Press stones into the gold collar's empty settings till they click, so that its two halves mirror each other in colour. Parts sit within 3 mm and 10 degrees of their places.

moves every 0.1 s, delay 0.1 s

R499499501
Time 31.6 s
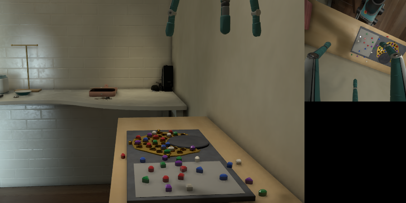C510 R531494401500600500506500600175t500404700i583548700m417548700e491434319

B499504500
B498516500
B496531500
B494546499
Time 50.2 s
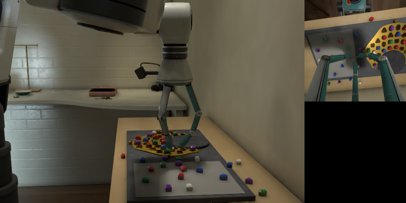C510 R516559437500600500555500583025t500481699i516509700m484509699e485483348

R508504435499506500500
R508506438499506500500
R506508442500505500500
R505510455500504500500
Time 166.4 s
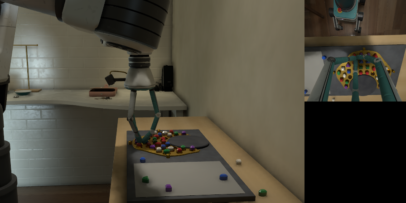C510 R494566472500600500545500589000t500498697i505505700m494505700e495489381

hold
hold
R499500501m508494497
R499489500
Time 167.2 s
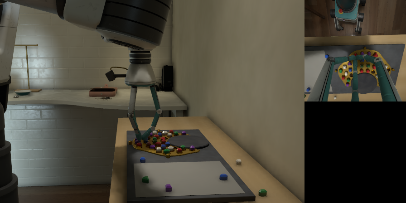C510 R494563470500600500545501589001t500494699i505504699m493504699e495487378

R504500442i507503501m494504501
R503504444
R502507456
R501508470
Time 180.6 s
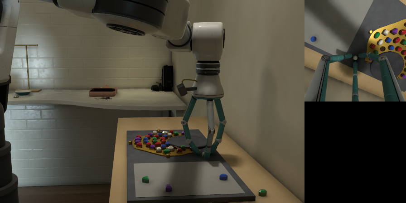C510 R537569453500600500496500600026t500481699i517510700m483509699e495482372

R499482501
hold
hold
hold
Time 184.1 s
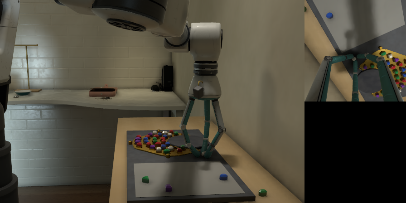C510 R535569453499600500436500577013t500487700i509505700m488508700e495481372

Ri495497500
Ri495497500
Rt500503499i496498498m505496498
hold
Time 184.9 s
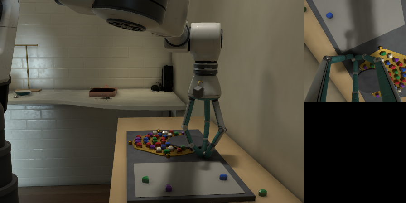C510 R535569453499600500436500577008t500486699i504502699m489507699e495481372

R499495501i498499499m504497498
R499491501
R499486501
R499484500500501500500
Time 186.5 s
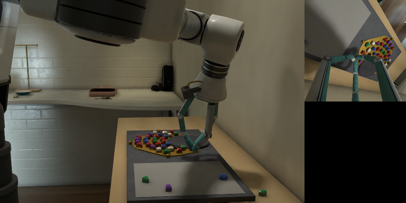C510 R528564451482592536489462592008t500487699i504502699m490507699e486488352

R490501497509517515500
R491500497509517515500
R490501497508516516500
R490501497508516517500e489509488
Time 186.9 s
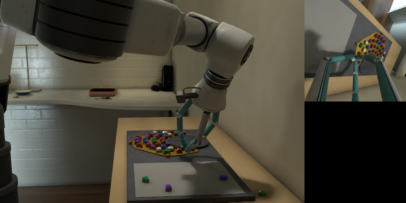C510 R525563451475583550515453587008t500487699i504502699m490507699e481492346

R490501497508515518500
R491501497507515518500
R491501497507514519500
R492502497507514519500
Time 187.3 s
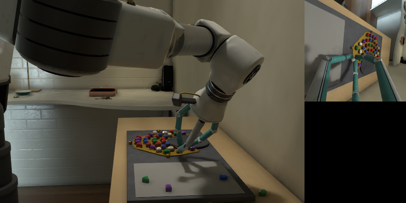C510 R521563451469572562541451577008t500487699i504502699m490507699e478495343

R493507498507513520500
R495513498506512519500
R496514499504508514500
R498512500
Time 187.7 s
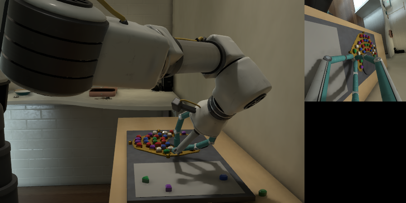C510 R519565450465561571560457567008t500487699i504502699m490507699e475500342

R498508501
R499506501
R500503500
R501501498t500502499m502497499
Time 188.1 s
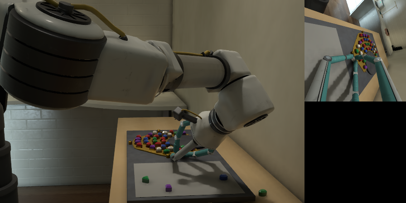C510 R519568450463557573565459564008t500487699i504502699m490507699e474503343

R501500498t500501500i499499500m500499500
Rt500499500i499500500m499500500
Rt500498500i501500500m498500500
Rt500498500i502501500m498501500
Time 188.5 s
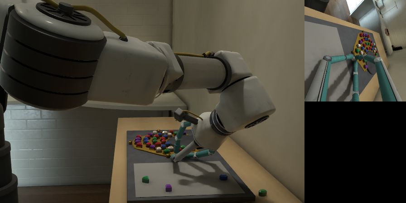C510 R519569449463557573565459564010t500486699i505503699m489508699e474503343

Rt500497500i502501500m498501500
Rt500495501i503502500m497501500
Ri502501500m498501500
Rt500494501
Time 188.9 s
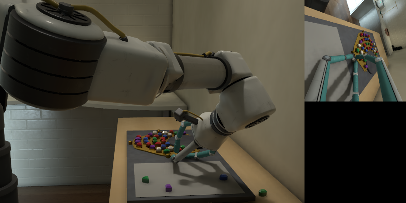C510 R519569449463557573565459564014t500485698i508504699m487509699e474503343

Rt500494501
Rt500494501
R499498500t500493501
R498496500
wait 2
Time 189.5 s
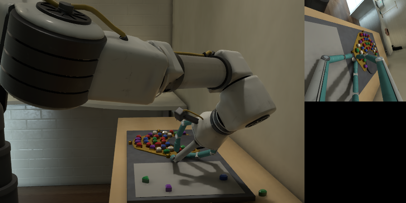C510 R519568449463557573565459564018t500481698i508505699m486510699e474503343

hold
Rt500499501
hold
Rt500500501
R499495501t500501500
R499488501
R499483502497499497500t500502500i503502500
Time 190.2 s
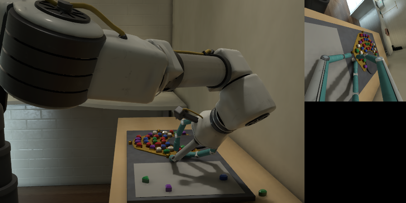C510 R519567449463557573565460564019t500479700i508505699m486510699e474502342

R499485503491498492500t500503500i507504500e506480494
R498489504485497488500m499499500
R498493504482496486500
R497494505481495485500
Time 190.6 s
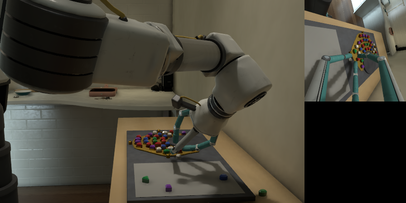C510 R519564449467568566560461570022t500482700i514508699m485509699e477495341

R498495505481494485500
R498496506481494486500
R497496506481494487500
R497496506481494487500
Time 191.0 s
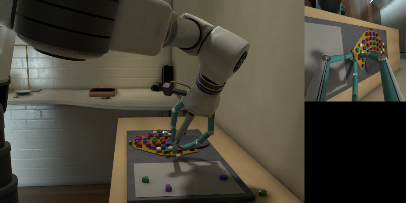C510 R519564449476585547549469582022t500482700i515509699m485509699e482487344

R497496505480494487500
R497497506480494487500
R497498506480493488500e518479527
R497499506480493488500
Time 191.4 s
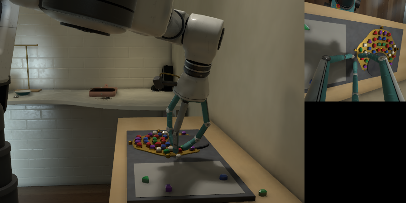C510 R519564449488596524539482590022t500482700i515509699m485509699e488481352

R497501506479493488500
R497502504482495491500
R498502503489497494500
R499500501
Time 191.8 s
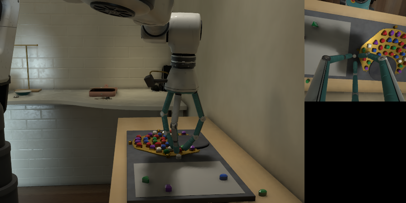C510 R519564449499600502530499595023t500482700i515509699m485509699e493476363

hold
hold
hold
R499502501500505500500t500502500i499499500m502499500
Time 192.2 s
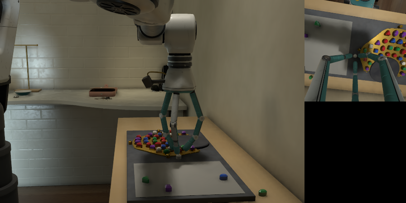C510 R519565449500600500530500595023t500482700i515509699m485509699e493476363

R499505501500509500500t500504499i496498499m504498499
R499508501500513500500t500502500i499500500m501499500
R499509501500514500500
R499508501500510500500
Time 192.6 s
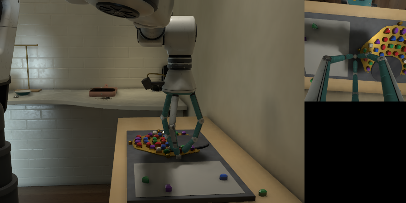C510 R519566449500600500538500593017t500485699i513507699m487507699e493477363

R499507501t500502500i499499500m502499500
Rt500505500i497498500m504498500
R499503501t500505500
Rt500505500i497498500m504498500
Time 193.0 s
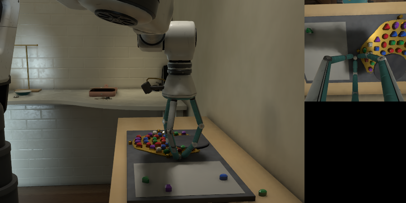C510 R519569449500600500546500589014t500487699i512507699m489506699e492479363

Rt500499500i501500500m499500500
Rt500503498i496498498m504497498
hold
Rt500504499i496498499
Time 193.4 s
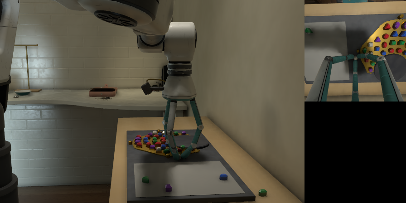C510 R519569449500600500546500589012t500489699i511507699m489506699e492480363

hold
R499497501
R500494501
R500489501
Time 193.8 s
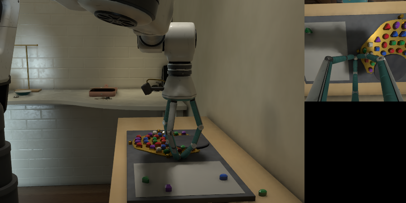C510 R519569449500600500545500589011t500490699i511506699m490506699e492480363

R499484500
R499483504500497500500
R498485510500490500500
R498490520500483500500
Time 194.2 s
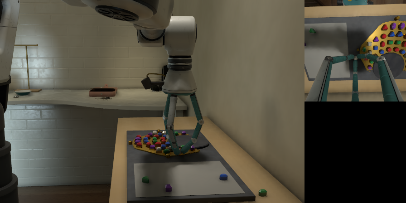C510 R519565449500600500544500590011t500490699i511506699m490506699e493477363

R497494531499479500500e509494526
R496497537499478500500e510496533
R496499539500478500500e509497534
R496502534500478500500
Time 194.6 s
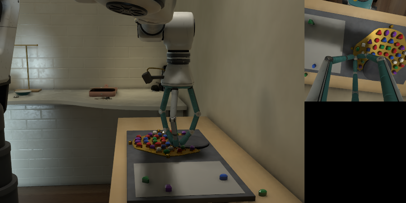C510 R519563457500600500525500597011t500490699i511506699m490506699e495475370

R497504525500477500500
R498505516500481500500
hold
R499501504
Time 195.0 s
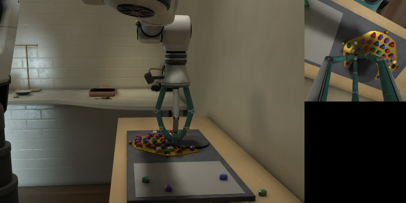C510 R518564467500600499497501600011t500490699i511506699m490506699e497476380

R499500501
hold
hold
hold
R499503501t500504499i494496498m506497498
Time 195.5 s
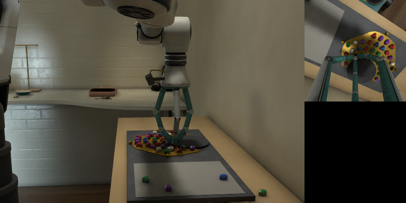C510 R518565467500600500495500600011t500490699i511506699m490506699e497476380

R499507501t500506498i493495497m508496497
R499509501
R500508501t500504498i495497498m506497498
R500506501t500501500i498499500m502499500
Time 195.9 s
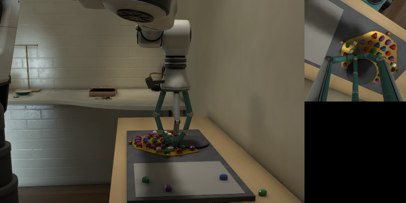C510 R518567468500600500495500600010t500490699i511506699m491506699e497477380

Rt500499500i500501500m499500500
R499502501t500498500i501501500m498500500
Rt500498500i502502500m498501500
R499499501t500498500m498501500
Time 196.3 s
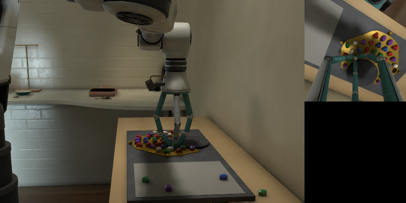C510 R518568468500600500495500600014t500488699i512506699m489507699e497478380

R499496501
R499491501
R499488502i501502500
R499487503t500499500
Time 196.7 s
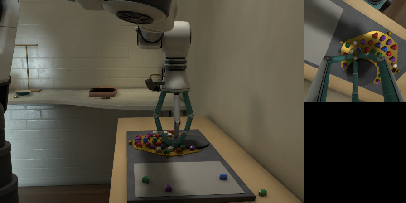C510 R518567468500600500495500600017t500486699i513508699m487507699e497478380

R499490504t500502500i498499500m502499500
R499494505t500504500i497498500m504498500
R499498505t500504500
R499500504t500504500i497498500m504498500
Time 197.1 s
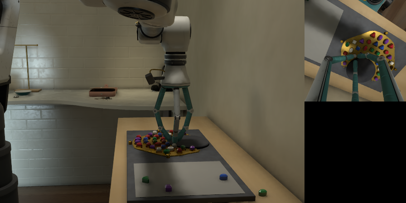C510 R518564469500600500495500600010t500490699i511507699m491506699e497476381

R499502503t500504500i497498500m503498500
R498502502t500504500i497498500m503498500
R498503501t500504500i497498500m504498500
R499506500t500504500i497498500m504498500
